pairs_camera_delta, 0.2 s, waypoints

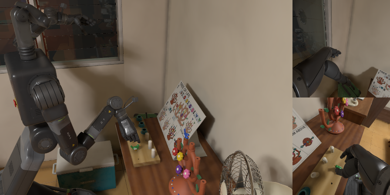R -48 210 1365, 32 64 70, 33 62 -71, 23, tips 15 20 124, 15 74 126, 6 44 74, -10 40 66, -22 38 59. L -335 -411 1532, 75 58 32, -28 72 -64, 96, tips 15 12 123, 21 -106 124, 4 -106 125, -13 -107 122, -28 -104 102. Base. Camera 971, 1 -87 -49

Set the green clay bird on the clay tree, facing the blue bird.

R: position x=-9 y=+26 z=+21 rotation rx=+0.9 ry=+1.0 rz=+0.8 thumb thumb_x=+0 thumb_y=+0 thumb_z=+0 index index_x=+0 index_y=+0 index_z=+0 middle middle_x=+0 middle_y=+0 middle_z=+0 ring ring_x=+0 ring_y=+0 ring_z=+0 little little_x=+1 little_y=+0 little_z=-1 | L: position x=+0 y=+0 z=+0 rotation rx=+0.0 ry=+0.0 rz=+0.1 | base forward=+0 left=+0 turn_left=+0.0
